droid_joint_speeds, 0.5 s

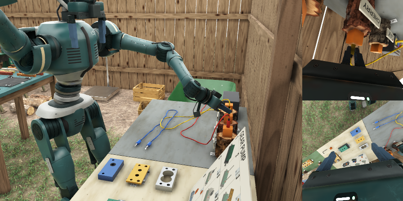R joints 142 44 -106 101 -50 104 -123, 372 -199 501, 0 0 -100, 0 100 0, 110. L joints 80 23 -105 60 -148 76 -73, 683 300 158, 55 62 -56, -75 66 0, 12. Torso joints 466. Base. Camera 1039 -828 626, -53 78 -35, 83 56 -1

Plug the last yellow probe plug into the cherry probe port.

[0.00, 0.00, 0.00, 0.00, 0.00, 0.00, 0.00, 0.00, 0.01, 0.01, 0.00, 0.02, 0.00, 0.00, 0.00, 0.58, 0.001, 0.000, 0.000, 0.000]
